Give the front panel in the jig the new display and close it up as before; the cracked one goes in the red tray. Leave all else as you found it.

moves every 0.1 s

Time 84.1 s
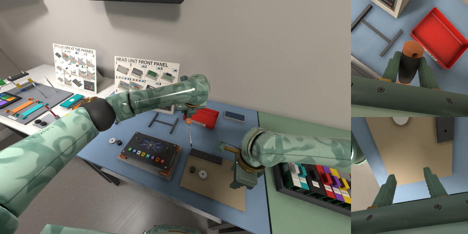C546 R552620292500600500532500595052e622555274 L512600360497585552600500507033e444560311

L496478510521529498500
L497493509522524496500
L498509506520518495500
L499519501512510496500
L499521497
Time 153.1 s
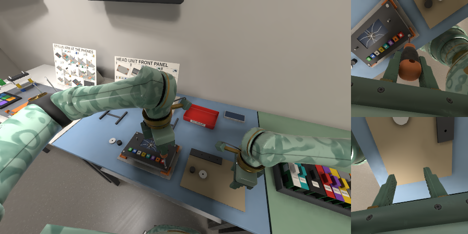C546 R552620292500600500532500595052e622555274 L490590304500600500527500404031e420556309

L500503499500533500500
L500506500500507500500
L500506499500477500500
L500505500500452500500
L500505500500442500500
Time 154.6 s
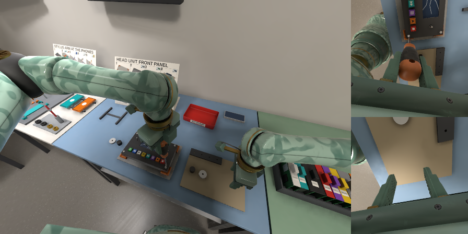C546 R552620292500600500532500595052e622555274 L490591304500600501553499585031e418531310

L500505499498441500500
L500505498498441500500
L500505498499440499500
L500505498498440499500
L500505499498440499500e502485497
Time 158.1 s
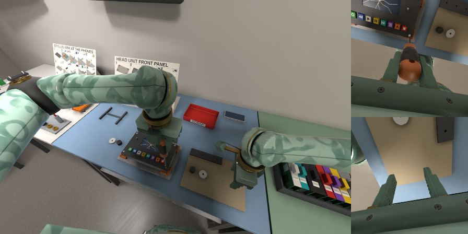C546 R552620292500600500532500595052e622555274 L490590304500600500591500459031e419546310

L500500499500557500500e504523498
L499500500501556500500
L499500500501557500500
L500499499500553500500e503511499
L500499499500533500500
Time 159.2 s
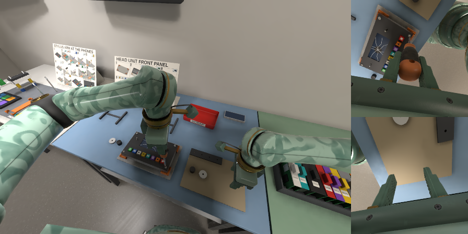C546 R552620292500600500532500595052e622555274 L490590304500600500498500400031e421557309

L501502501
L501504501
L500505500500496500500
L500504499500475500500
L500503499500453500500
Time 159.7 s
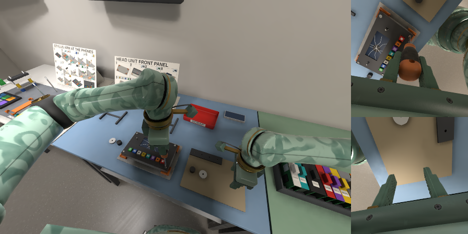C546 R553620292500600500532500595052e622555274 L490591304500600500514500401031e421556309

L500503499500444500500e495484502
L501503499499442500500
L501503499499441500500
L501503499500441499500
L501503499500441499500e497483500
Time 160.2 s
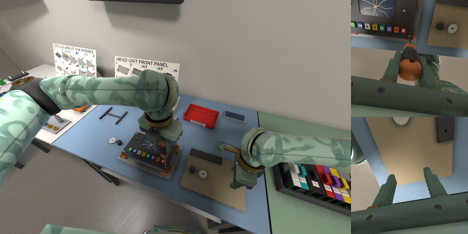C546 R553620292500600500532500595052e622555274 L490592304499600500594501467031e419544310

L501502499499440499500
L501502500499441499500
L501503499500441499500
L501502499500441499500e500485499
L501502500500440499500
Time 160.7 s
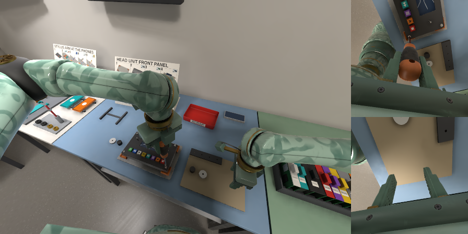C546 R552621292500600500532500595052e622555274 L490592304499600500571500570031e418534310

L501502500500440499500
L501502500500441499500
L501502500500441499500
L501502500500441499500
L501502500500441499500
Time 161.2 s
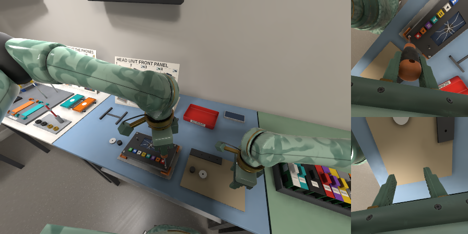C546 R553621292500600500532500595052e622555274 L490592305499600500467500594031e420522309

L501502499501441499500e502485497
L501502499501441499500
L500502500500441499500
L500503500500441499500
L500502499500445499500
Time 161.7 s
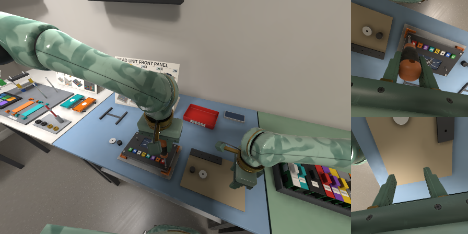C546 R553621292500600500532500595052e622555274 L490592305499600500401499512031e423511306

L501502499500466499500
L501503499500488500500
hold
hold
L499498500500504499500
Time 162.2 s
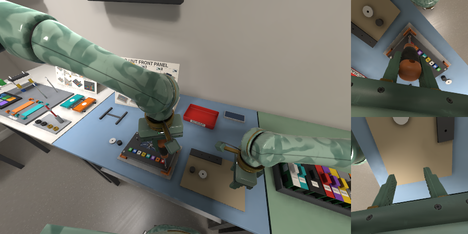C546 R552621292500600500532500595052e622555274 L490592304499600501402499481031e425507305

L498494500499511499500
L499494500500530499500
L500497499500548500500
L500499500500555500500
L500500500501556500500
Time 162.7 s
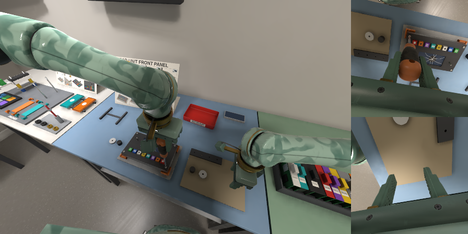C546 R552620292500600500532500595052e622555274 L490590304500600500411500545031e421513307

L500500500501558500500
L500499499500557500500
L500500499500557500500e495525505
L500500500501558500500
L500500500501557500500
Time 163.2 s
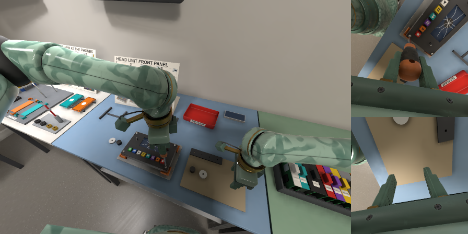C546 R552620291500600500532500595052e622555274 L490589304500600500500500600031e418525309

L500499499501557500500
L500500499500558500500
L500500500500558500500
L500500500501557500500
L499500499501557500500e501524500
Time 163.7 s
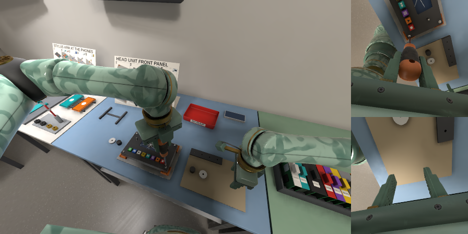C546 R552620291500600500532500595052e622555274 L490589304500600500589500545031e417536310

L499500498500558500500
L500500499500557500500
L500500500500558500500
L500500500500557500500e503523499
L499500499501557500500
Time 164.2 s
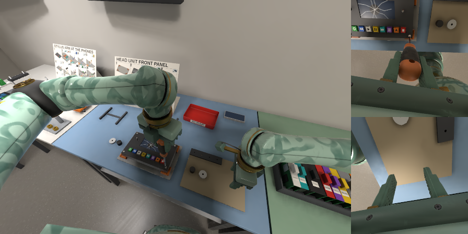C546 R552620292500600500532500595052e622555274 L490590304500600499580500441031e419549310

L499499499501557500500
L500499500500558500500
L500500500500553500500e503513498
L500500500500533500500
hold
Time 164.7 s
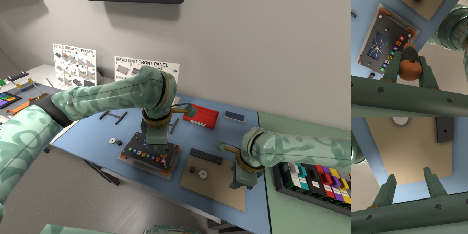C546 R552620292500600500532500595052e622555274 L490590304500600500499500400031e420557309

hold
hold
L501501500
L501502500500500500500
L501504499
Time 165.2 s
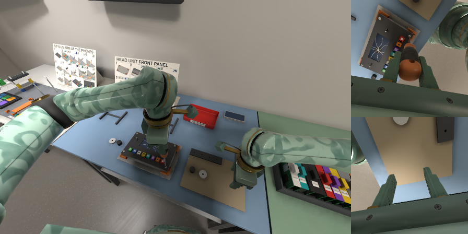C546 R552620292500600500532500595052e622555274 L490591304500600500498500400031e421557309

L500505499500496500500
L500504499500475500500
L500503499500453500500
L500502500500443500500e495483503
L501502500499441500500
